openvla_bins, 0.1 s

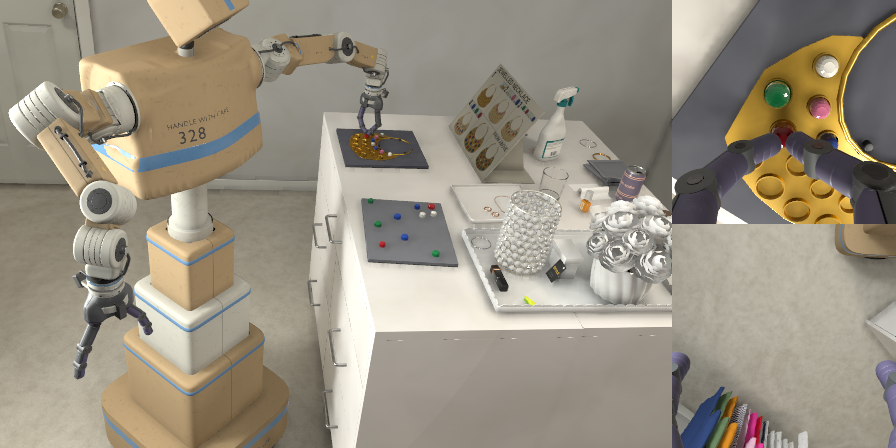R -405 229 1191, -9 82 56, 62 -40 68, 126, tips 0 -74 146, 0 74 147. L 115 -337 2342, -9 82 56, 76 42 -49, 3, tips 0 10 146, 0 -10 146. Base. Camera 1071, 9 -82 -56

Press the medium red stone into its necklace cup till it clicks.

128 128 128 128 128 128 255 128 128 128 128 128 128 131 132 119 128 131 130 21 128 132 128 128 124 128 128 128 128
